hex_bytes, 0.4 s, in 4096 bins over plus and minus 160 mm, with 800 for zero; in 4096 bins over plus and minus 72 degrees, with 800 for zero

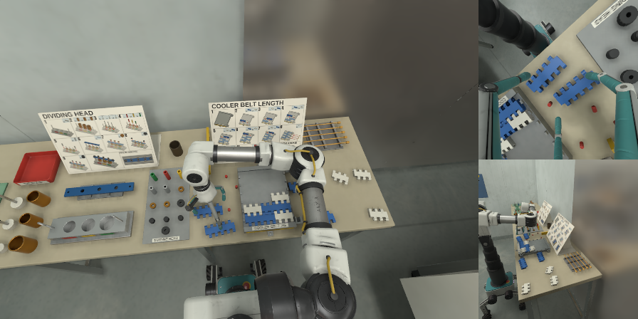R -107 929 280, 10 98 -18, -45 21 87, 131, tips 0 -72 200, 62 36 200, -62 36 200. Base. Head -6 60. Camera 995, 0 87 49, 100 0 0

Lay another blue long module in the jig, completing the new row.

83D81D84C8017FC7EF3F4800800800800800800800800800800800800800800
